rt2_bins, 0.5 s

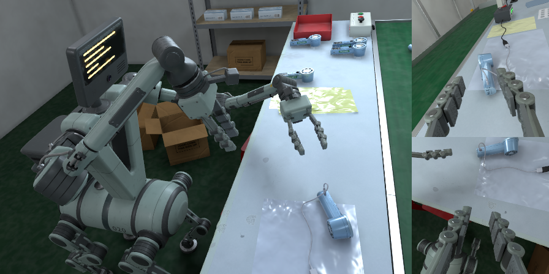R 605 -215 284, 30 24 -92, 10 -97 -22, 30. L 770 -23 128, 42 -86 -29, -91 -41 -12, 50. Camera 819 -793 745, -34 73 -59, 94 32 -15

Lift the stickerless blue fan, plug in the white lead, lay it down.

1 128 128 128 128 128 128 189 128 128 128 128 128 128 145
